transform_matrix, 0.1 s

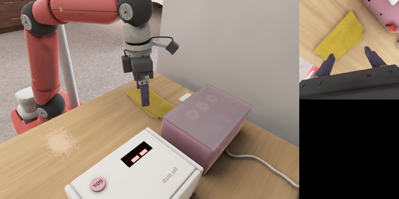R 481 126 816, 11 5 -99, 81 -59 6, 81. Camera 788 -204 1147, -51 60 -62, 73 68 7
matrix: 0.579 0.808 0.113 0.481 0.809 -0.586 0.048 0.126 0.105 0.063 -0.992 0.816; gripper: 0.081

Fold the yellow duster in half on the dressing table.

matrix: 0.456 0.888 0.059 0.475 0.889 -0.458 0.030 0.125 0.053 0.038 -0.998 0.805
